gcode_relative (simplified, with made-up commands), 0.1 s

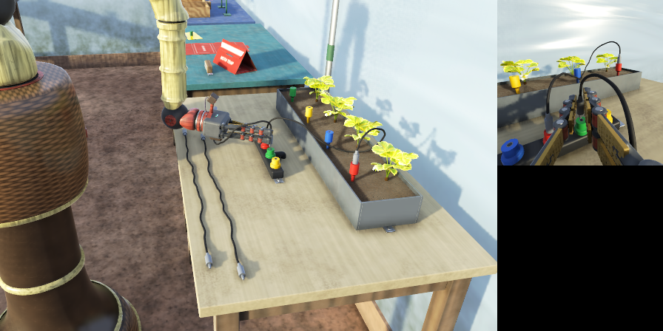R 644 -297 98, 70 -71 -10, -71 -71 1, 12. Base. Camera -36 -1260 670, 47 73 -50, 84 -54 2

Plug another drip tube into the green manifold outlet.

G91 G1 X0.6 Y-1.0 Z-2.1 A0.0 B0.0 C0.0 S0.0
